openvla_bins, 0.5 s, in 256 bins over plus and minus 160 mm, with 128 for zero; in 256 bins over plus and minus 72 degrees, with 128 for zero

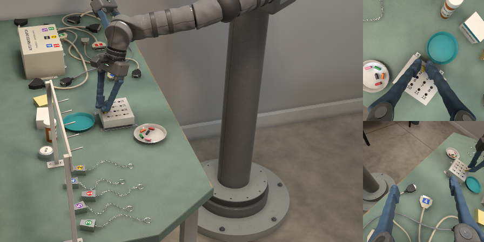R -208 -296 2152, 50 86 -12, -45 13 -88, 124. L -249 -47 1923, -26 91 33, -72 -41 57, 11. Camera 1128, 3 -82 -57

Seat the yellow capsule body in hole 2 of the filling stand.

128 128 128 128 128 128 255 127 137 135 128 130 130 23
